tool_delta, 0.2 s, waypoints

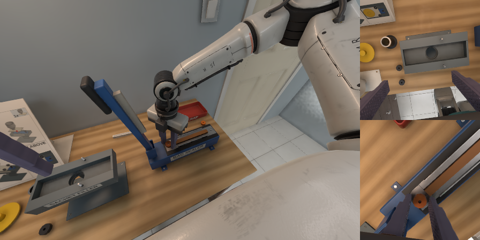R -47 423 266, -4 100 -2, 87 3 -49, 35. L -338 245 66, 0 100 0, 91 0 41, 128. Base. Head -24 47. Camera 517, 0 73 68, 100 0 0

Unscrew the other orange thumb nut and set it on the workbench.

R500500499500500551500 L500500500 B500500500 E499499
